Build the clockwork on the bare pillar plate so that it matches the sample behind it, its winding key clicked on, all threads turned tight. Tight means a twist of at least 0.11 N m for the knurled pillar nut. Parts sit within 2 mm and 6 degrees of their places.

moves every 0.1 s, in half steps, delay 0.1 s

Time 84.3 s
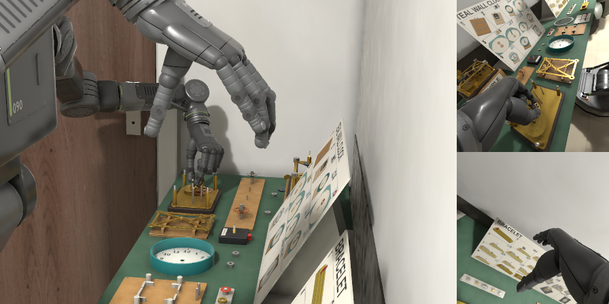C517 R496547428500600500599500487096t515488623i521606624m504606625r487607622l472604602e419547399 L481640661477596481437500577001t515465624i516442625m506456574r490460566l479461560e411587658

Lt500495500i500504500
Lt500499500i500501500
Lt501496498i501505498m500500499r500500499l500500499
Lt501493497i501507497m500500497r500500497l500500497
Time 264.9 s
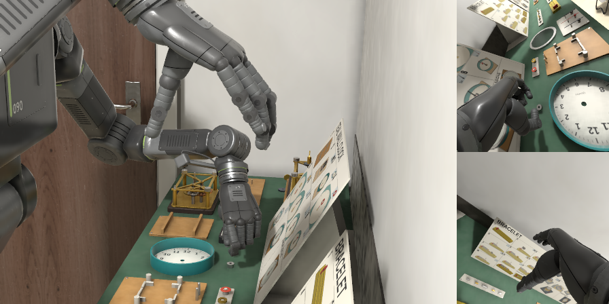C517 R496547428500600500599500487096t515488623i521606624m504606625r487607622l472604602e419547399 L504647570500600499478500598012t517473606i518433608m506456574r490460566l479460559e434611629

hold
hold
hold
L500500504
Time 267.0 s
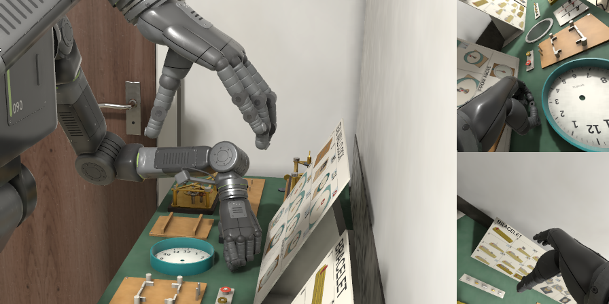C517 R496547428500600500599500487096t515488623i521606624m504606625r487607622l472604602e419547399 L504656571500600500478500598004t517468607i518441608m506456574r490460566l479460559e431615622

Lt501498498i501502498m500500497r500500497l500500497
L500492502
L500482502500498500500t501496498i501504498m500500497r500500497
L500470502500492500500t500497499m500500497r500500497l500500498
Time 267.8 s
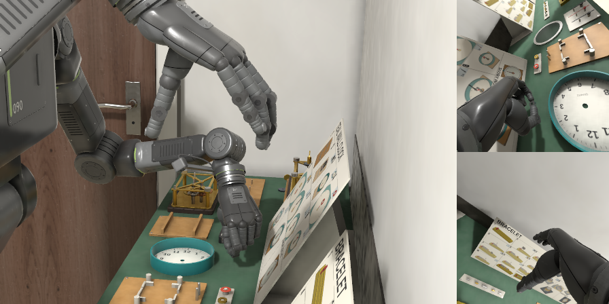C517 R496547428500600500599500487096t515488623i521606624m504606625r487607622l472604602e419547399 L504646572500600500464500593003t518466606i519441608m507456568r490460560l479460554e429615624

L484440531500452500500m500500497r500499498l500499498e461506507
L479446542500446500500e450508504
L476456552500440500500
L471468562500436500500m500499499r499498499
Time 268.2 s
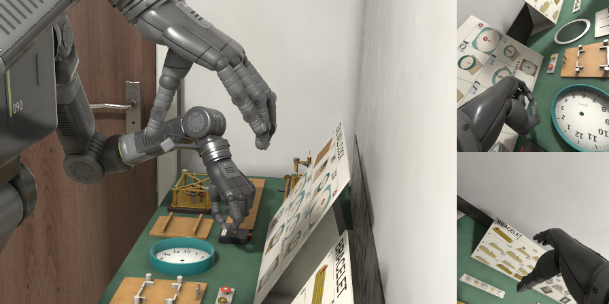C517 R496547428500600500599500487096t515488623i521606624m504606625r487607622l472604602e419547399 L500635579501600500433500574003t518466606i519441608m507456565r490459558l478459552e420616625

L471480566500434500500
L471488564500434500500
L471494564500434500500e434514469
L471500562500436500500e439514459
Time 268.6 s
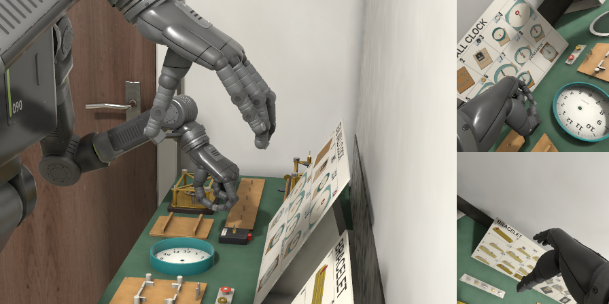C517 R496547428500600500599500487096t515488623i521606624m504606625r487607622l472604602e419547399 L494632592501600500408501538003t518466606i519441608m507455564r490458557l478459552e406618623

L471500564500434502500
L473500562500434502500
L473500562500434500500
L473502560502436500500
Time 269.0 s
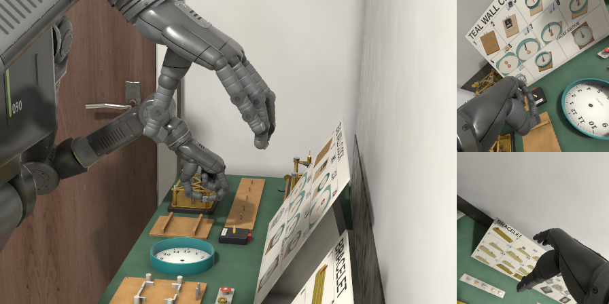C517 R496547428500600500599500487096t515488623i521606624m504606625r487607622l472604602e419547399 L489632604501600499400501494003t518466606i519441608m507455564r490458557l478459552e396620614

L471502562502434502500e474502478
L473500562500434502500e483498491
L473500562500434500500e488494505
L473500564500434500500e494500494
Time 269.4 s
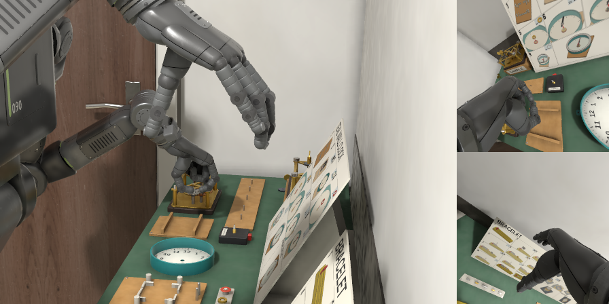C517 R496547428500600500599500488096t515488623i521606624m504606625r487607622l472604602e419547399 L483632614500600500410500456003t518466606i519441608m507455564r490458557l478459552e392620611

L471500566502436500500e500500500
L470500570500436500500e504500504
L468500574500434502500e510504499
L466500578500434502500e517508487
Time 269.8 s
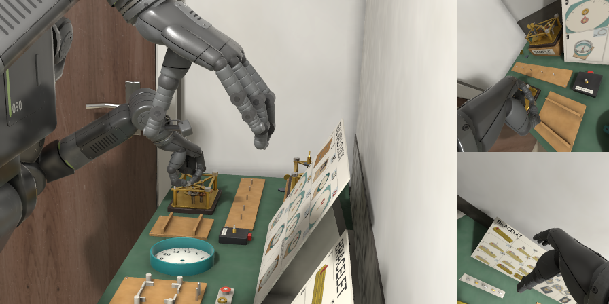C517 R496547428500600500599500487096t515488623i521606624m504606625r487607622l472604602e419547399 L477632627501600500438501422003t518466606i519441608m507455564r490458557l478459552e391620611

L466500578500436502500e518506495
L468500572502446500500e514502505
L473502562502458500500e511500507
L482506545502472500500e505498508
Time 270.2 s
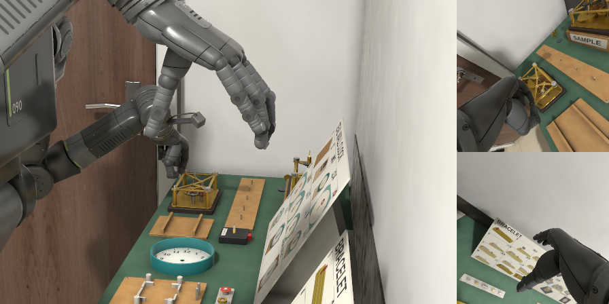C517 R496547428500600500599500487096t515488623i521606624m504606625r487607622l472604602e419547399 L470633643501600500476501403003t518466606i519441608m507455564r490458557l478459552e394621610

L492510525500484502500e501496512
L497506510500492502500e497496510
hold
Lt499499500i500505498
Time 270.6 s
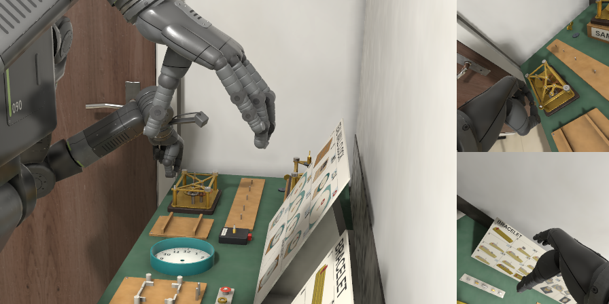C517 R496547428500600500599500488096t515488623i521606624m504606625r487607622l472604602e419547399 L469634646500600500484500401003t518466606i519441608m507455564r490458557l478459552e394620612

L502500500
hold
hold
hold
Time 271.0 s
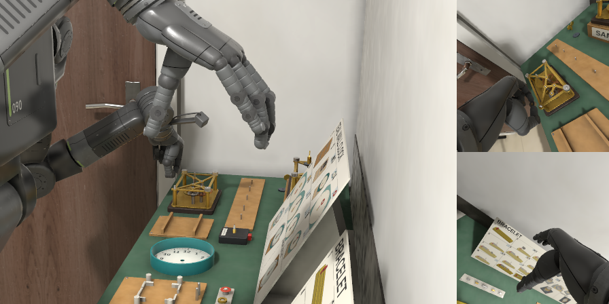C517 R496547428500600500599500487096t515488623i521606624m504606625r487607622l472604602e419547399 L469634646500600500484500401003t517467606i518441608m507455564r490458557l478459552e394620612

hold
L504500500
hold
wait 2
L504504502502502502500
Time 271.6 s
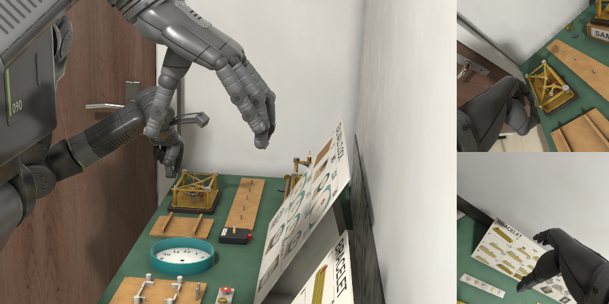C517 R496547428500600500599500487096t515488623i521606624m504606625r487607622l472604602e419547399 L469634646500600500484500401003t517467606i518441608m507455564r490458557l478459552e395621612

L506510500506502506500
L506518500
L504522500504500504500
L502520502
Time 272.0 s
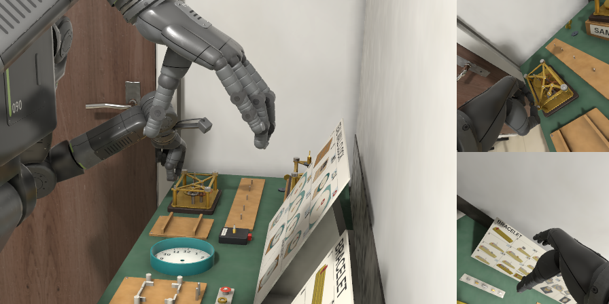C517 R496547428500600500599500487096t515488623i521606624m504606625r487607622l472604602e419547399 L470636646497600503483502401003t517467606i518441608m507455564r490458557l478459552e395621612

L500518502
L500512504
L498510504
L498506504
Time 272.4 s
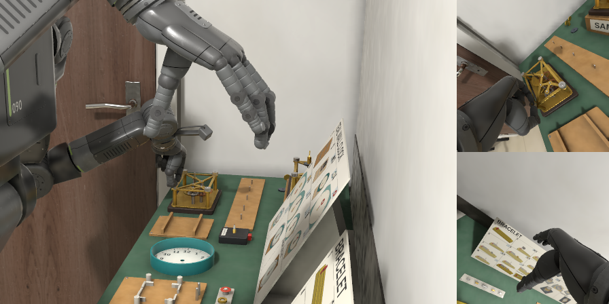C517 R496547428500600500599500487096t515488623i521606624m504606625r487607622l472604602e419547399 L470640647496600504483503401003t517467606i518441608m507455564r490458557l478459552e394621611

L498506504
L500506504
L500506502
L502506500
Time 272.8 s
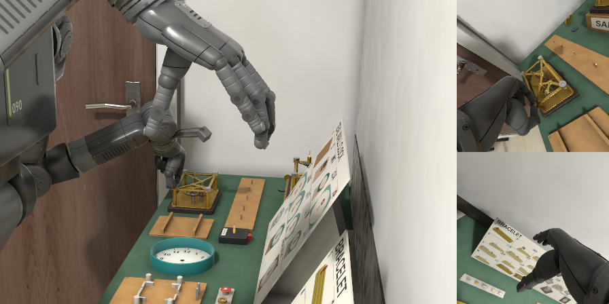C517 R496547428500600500599500487096t515488623i521606624m504606625r487607622l472604602e419547399 L469641647497600504483503401003t517467606i518441608m507455564r490458557l478459552e393620611

L502504500
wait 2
Li501502499
L500502500498500500500t500501500i500501500
L489500493496500496500i500499500
L481500486495498492500t500502500i500498500e466492499
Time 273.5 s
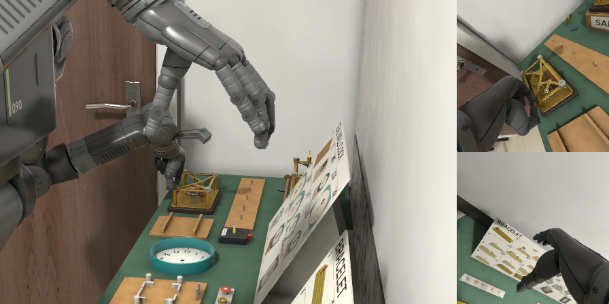C517 R496547428500600500599500487096t515488623i521606624m504606625r487607622l472604602e419547399 L469641647497600503483502401004t517467606i518441608m507455564r490458557l478459552e392620610

L495500486494498494500t500503500i500498499e481494507
L517500489t500501500
L527500486
L525500482i500504498
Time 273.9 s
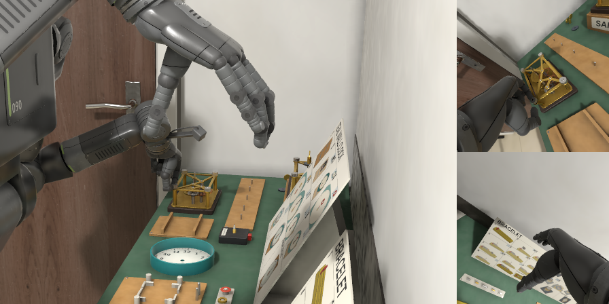C517 R495547428500600500599500488096t515488623i521606624m504606625r487607622l472604602e419547399 L469642645500600500484500401010t517470606i517434609m507455564r490458557l478459552e392620611

L520500498i501506498
L515498517
L508498531i501505498
L500498528i500499500m500501504r500502502l500501502
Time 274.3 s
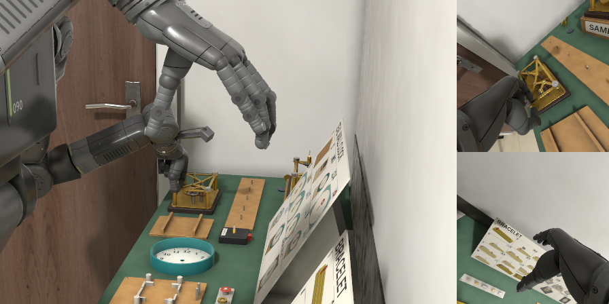C517 R496547427500600500599500487096t515488623i521606624m504606625r487607622l472604602e419547399 L472642645500600500484500401007t517469606i518439607m507455564r490458557l478459552e394620612

L486498519m500500506r500501504l500500503
L473500510i499497501m500500506l501502505
L471500512m500500505r500500502l501501504
L475500518r500500502
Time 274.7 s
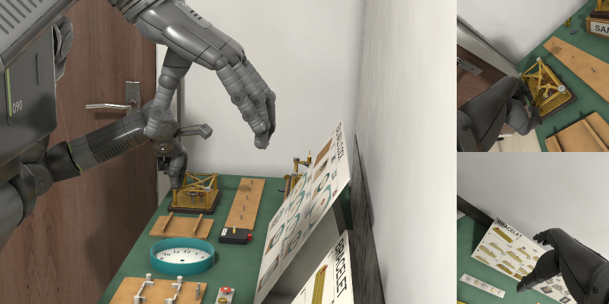C517 R496547428500600500599500487096t515488623i521606624m504606625r487607622l472604602e419547399 L471641648501600500484500401008t521470607i518438608m507456569r490459561l478459555e392620612

L477502506t494498499r500500502
L483504489t494497498e481498492
L492504477t496497497r500500502
L502500476t500499499m500500501l500501501
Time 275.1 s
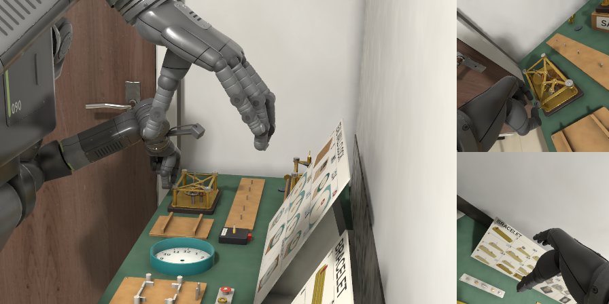C517 R496547428500600500599500488096t515488623i521606624m504606625r487607622l472604602e420547399 L466642647501600500484500401008t516469607i518437608m507456572r490459563l479460558e388619611

L517498483m500500502r500500502
L531498490
L531500486t501501501r500501501
L525500484r500501501l501500501
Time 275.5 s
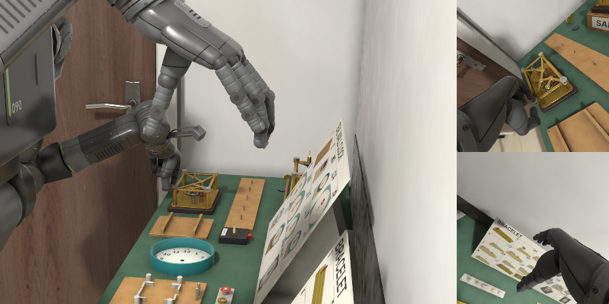C517 R496547428500600500599500488096t515488623i521606624m504606625r487607622l472604602e419547399 L468641645500600501485501401008t517469606i517434609m507456574r490459565l478461559e390620610

L518500499i501505498
L515502519i501507497
L508500531i501505498
L500500526i500501500
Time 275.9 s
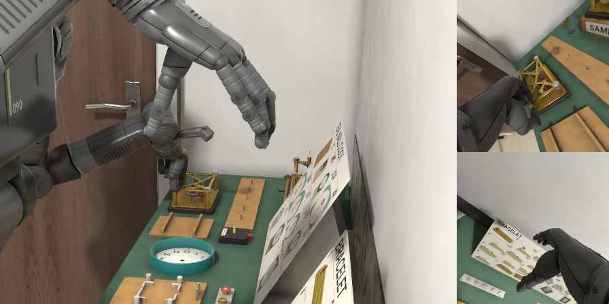C517 R496547428500600500599500487096t515488623i521606624m504606625r487607622l472604602e419547399 L472642645500600500484500401008t517470607i518437608m507456574r490460566l479461560e394621611

L487498517i500499501
L473500510
L471500514e467490505
L475500518t497498499
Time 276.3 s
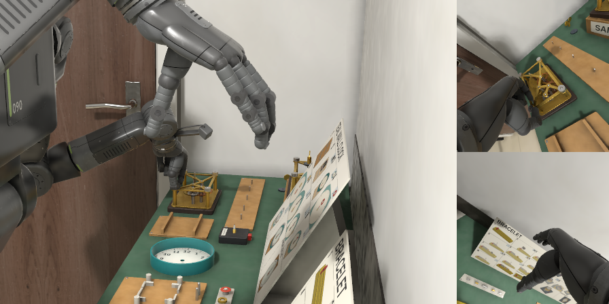C517 R496547428500600500599500487096t515488623i521606624m504606625r487607622l472604602e419547399 L471641648501600500484500401009t520471607i518437608m507456574r490460566l479461560e392620612

L481502507t496497498
L487502487
L494502475t498496497
L502500474t500499500
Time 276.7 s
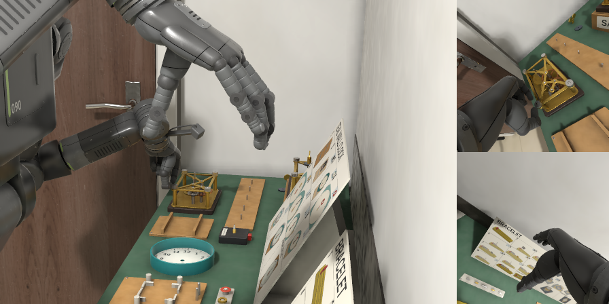C517 R496547428500600500599500488096t515488623i521606624m504606625r487607622l472604602e419547399 L466642648500600500484501401007t517469606i518437608m507456574r490460566l479461560e388619611

L517498483t501500501
L531498490t501501501
L531500488i500501499
L527500484
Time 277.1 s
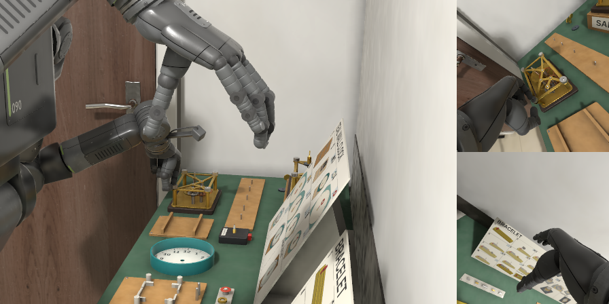C517 R495547428500600500599500488096t515488623i521606624m504606625r487607622l472604602e419547399 L469641645501600501485501401009t517469607i517433609m507456574r490460566l479461560e392620610

L518500499i501505498
L515500517i501507497
L508500531
L500500528i500501500
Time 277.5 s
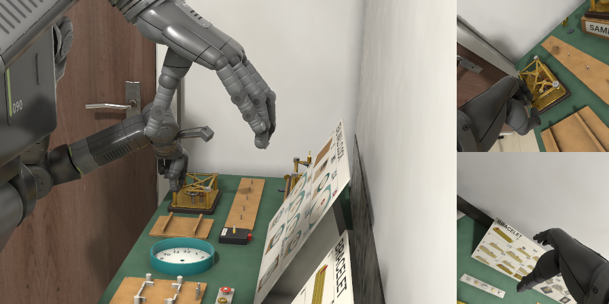C517 R496547428500600500599500487096t515488623i521606624m504606625r487607622l472604602e419547399 L472642645500600500484500401007t517469606i518437608m507456574r490460566l479461560e394621610

L484500519i500499501e481492511
L473500510
L473498512
L475500518
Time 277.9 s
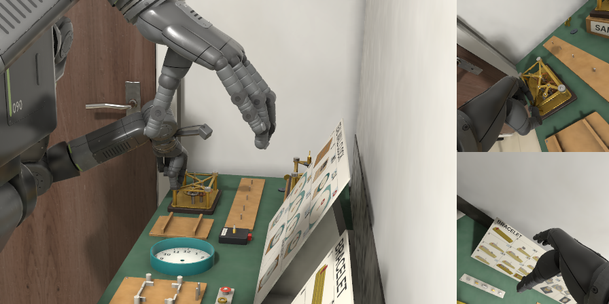C517 R496547427500600500599500487096t515488623i521606624m504606625r487607622l472604602e419547399 L470641648501600500484500401009t521471607i518437608m507456574r490460566l479461560e391619612

L479502506t496498498
L485504489t496497498
L494502477t496496497
L502500474t500499500
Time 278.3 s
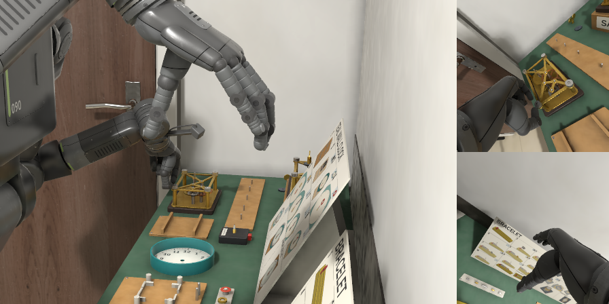C517 R496547428500600500599500488096t515488623i521606624m504606625r487607622l472604602e420547399 L466642647500600500484500401008t517469606i518437608m507456574r490460566l479461560e388619610

L518498481
L529500490
L531500488
L525500484
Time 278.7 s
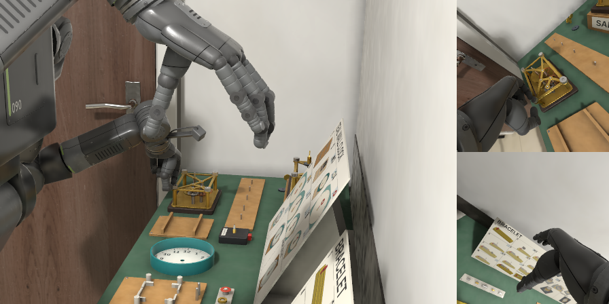C517 R495547428500600500599500488096t515488623i521606624m504606625r487607622l472604602e419547399 L469641645501600501485501401009t517469606i517434609m507456574r490460566l479461560e392620610

L514500499i501505498
L505502516i501507497e501496516
L492500521i501506497
L487498515i500501500
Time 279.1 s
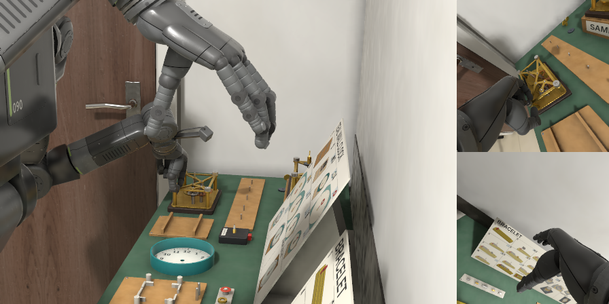C517 R496547428500600500599500487096t515488623i521606624m504606625r487607622l472604602e419547399 L471642645500600500484500401007t517469606i518438607m507456574r490460566l479461560e393620611

L489498507i500499501
hold
hold
hold
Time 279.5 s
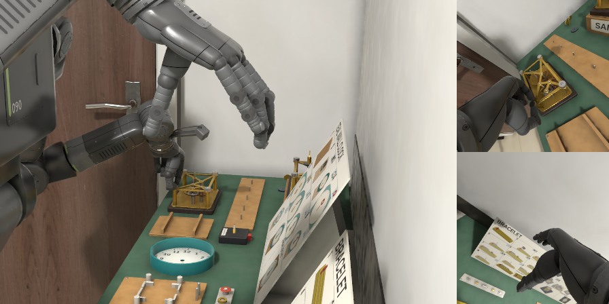C517 R496547428500600500599500487096t515488623i521606624m504606625r487607622l472604602e419547399 L469641647500600500484500401007t517469606i518437608m507456574r490460566l479461560e391620611

L489502493
L481502488
L495500490
L519500493
L527500488i500502499
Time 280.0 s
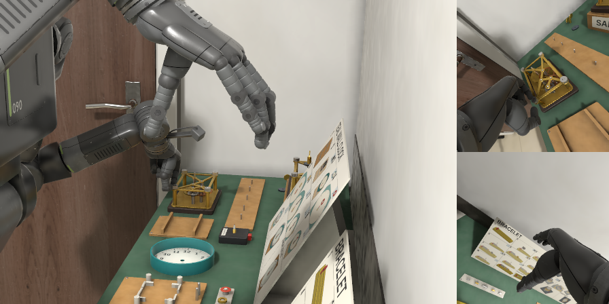C517 R496547428500600500599500488096t515488623i521606624m504606625r487607622l472604602e419547399 L467642645500600500484500401008t517469606i518435609m507456574r490460566l479461560e390620610

L525500484
L520500498i500505498
L517500517
L510498531i501506498
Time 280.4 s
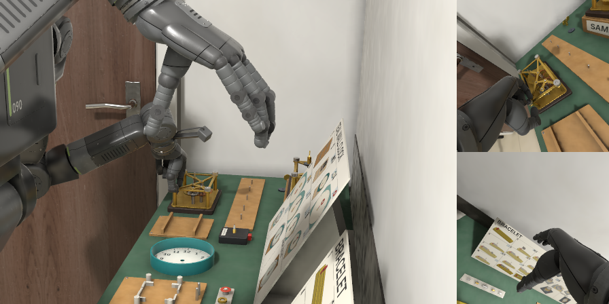C517 R496547428500600500599500487096t515488623i521606624m504606625r487607622l472604602e419547399 L472642644500600500484500401008t517469606i518436608m507456574r490460566l479461560e394621611

L500498530i500501500
L484500519i500499500
L473500510
L471500512
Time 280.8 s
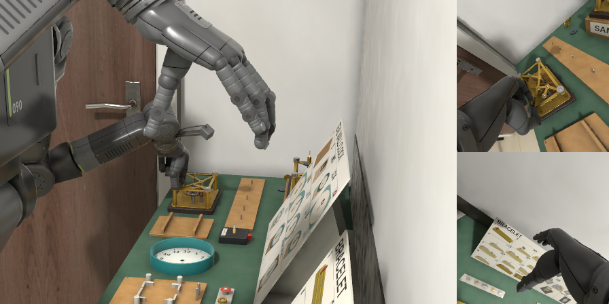C517 R496547428500600500599500487096t515488623i521606624m504606625r487607622l472604602e419547399 L472642648501600500484500401007t519469607i518438607m507456574r490460566l479461560e394620612

L475502518
L477502506t494498498e476494502
L483504491t493497497
L492504479t495496497
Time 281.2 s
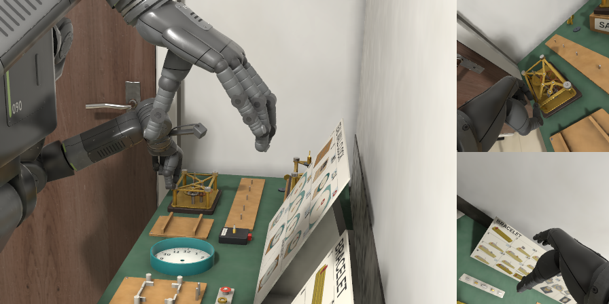C517 R496547427500600501599500487096t515488623i521606624m504606625r487607622l472604602e419547399 L467641649501600500484500401010t520471608i518437607m507456574r490460566l479461560e389619612

L502502474t500499500
L518498481
L529498490t502501501
L531498488i500501500
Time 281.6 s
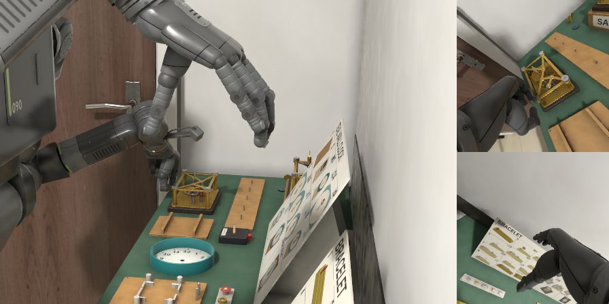C517 R496547428500600500599500488096t515488623i521606624m504606625r487607622l472604602e419547399 L467642645500600501485501401008t517469606i517435608m507456574r490460566l479461560e390620610

L525500484
L520500500i501504499
L515502519i501507498
L508500531
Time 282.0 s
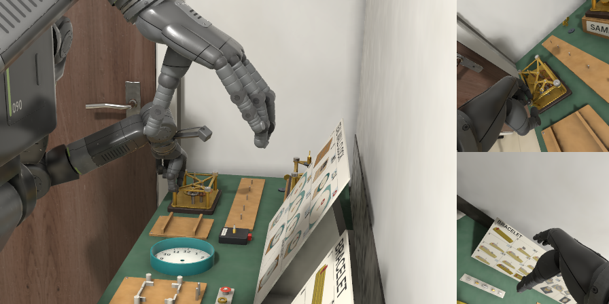C517 R496547428500600500599500487096t515488623i521606624m504606625r487607622l472604602e419547399 L472642644500600500484500401008t517469607i518436608m507456574r490460566l479461560e394621610

L500500526i500501500
L487500517i500499500
L473500510e469492506
L471500514
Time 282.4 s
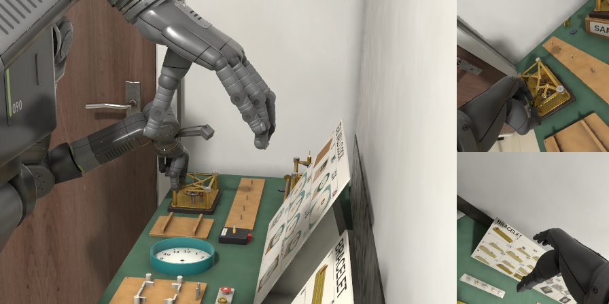C517 R496547428500600500599500487096t515488623i521606624m504606625r487607622l472604602e419547399 L471642648501600500484500401008t520470607i518438608m507456574r490460566l479461560e392620612

L475500518
L479502506t495497498
L485504489t495496497
L494504477t496496497
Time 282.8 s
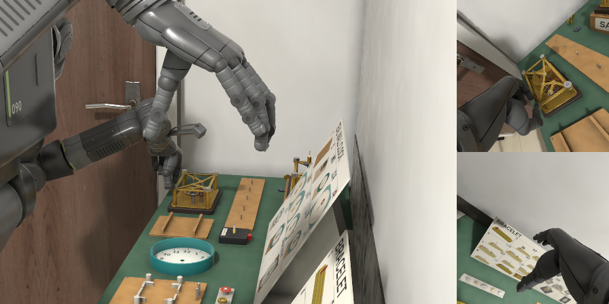C517 R496547427500600500599500487096t515488623i521606624m504606625r487607622l472604602e420547399 L467641649500600501484501401008t518470607i518437608m507456574r490460566l479461560e388619611

L502500474t500499499
L517498483t502501501
L529498492t502501501
L530500502
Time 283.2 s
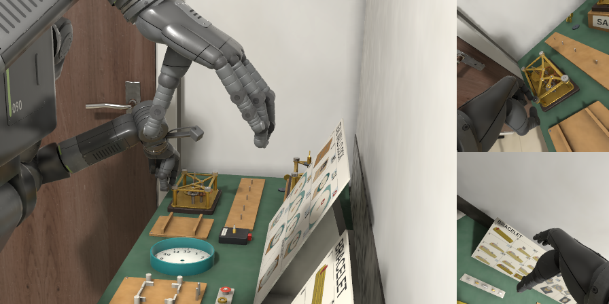C517 R496547428500600500599500488096t515488623i521606624m504606625r487607622l472604602e419547399 L467642645500600501484501401007t516468606i518436608m507456574r490460566l479461560e389620609

L522500506
L509500509i500503499
L497500510
L491500507i500501500
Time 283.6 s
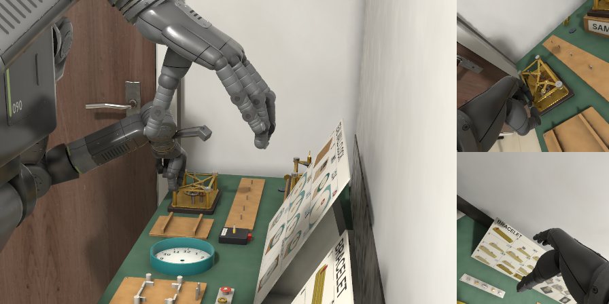C517 R496547428500600500599500487096t515488623i521606624m504606625r487607622l472604602e419547399 L471642646500600500484500401007t517469606i518437608m507456574r490460566l479461560e393620611

L492500505i500499500
Li500499500
hold
hold
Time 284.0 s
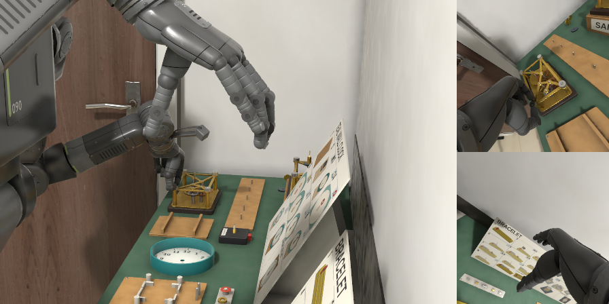C517 R496547428500600500599500487096t515488623i521606624m504606625r487607622l472604602e419547399 L469642647500600500484500401007t517469606i518437608m507456574r490460566l479461560e392620611

L489500493
L481500486
L495500488
L517500493i500501500
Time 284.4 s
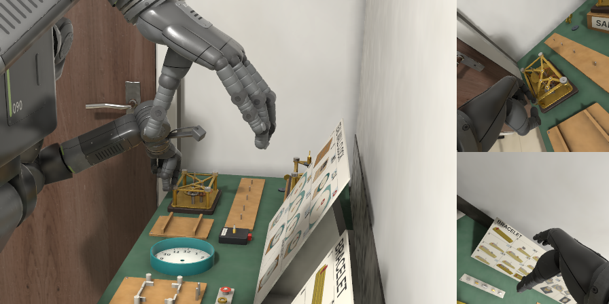C517 R496547428500600500599500487096t515488623i521606624m504606625r487607622l472604602e419547399 L467642645500600501484501401008t517469606i518435608m507456574r490460566l479461560e389620609

L527500488i500503500
L525502484e518504503
L516502497i501505499
L507502517i501507498
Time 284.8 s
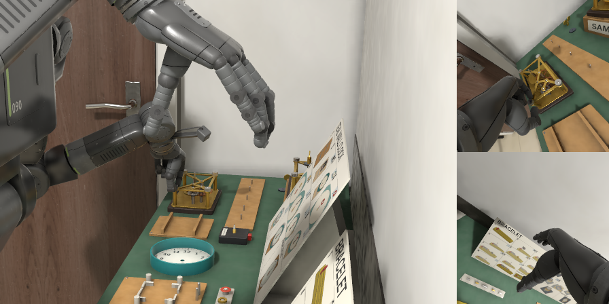C517 R496547428500600500599500488096t515488623i521606624m504606625r487607622l472604602e419547399 L471642644501600501484501401009t518469606i517433609m507456574r490460566l479461560e393621610

L494502522i501507498
L489500515i500502499
L490500505i500499500
L494498502
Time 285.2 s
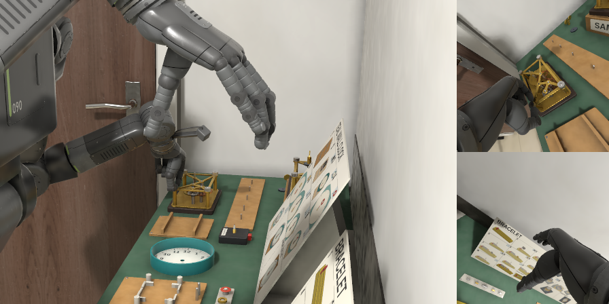C517 R496547428500600500599500487096t515488623i521606624m504606625r487607622l472604602e419547399 L469642647500600500484500401006t518469606i518439607m507456574r490460566l479461560e391620611

hold
hold
hold
L502502502t500495500i500505500
L502502502500504500500
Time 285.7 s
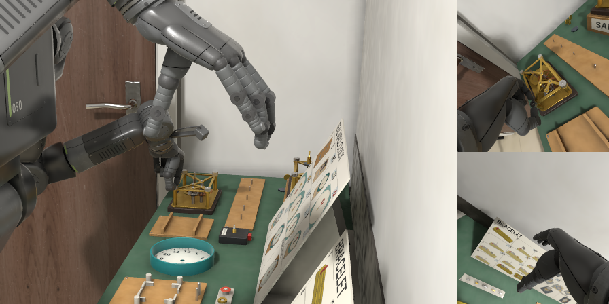C517 R496547428500600500599500487096t515488623i521606624m504606625r487607622l472604602e419547399 L469642647500600500484500401007t517469606i518437608m507456574r490460566l479461560e391620611

L502502502500518500500
L500500502500534500500t501499498i501503498
L500500502500550500500t501491494i502510494m500500498r500499498l500499498
L502500502500560500500t502484490i504516489m500500497r500500497l501500497e438458549
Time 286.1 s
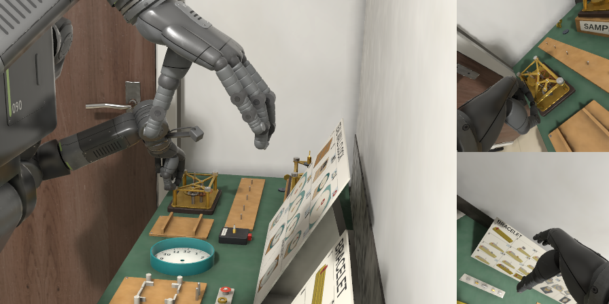C517 R496547428500600500599500487096t515488623i521606624m504606625r487607622l472604602e419547399 L469642647500600500465500406002t518466605i518441608m507456574r490460565l479461559e385617614

L504500502500570500500t502482490i504518488m500500497
L504500502500576500500t502481490i504519488m500500497r500500497l501500497
L504500502500582500500m500500497r500500497
L504502502500586500500t502481489m500500497l500500498
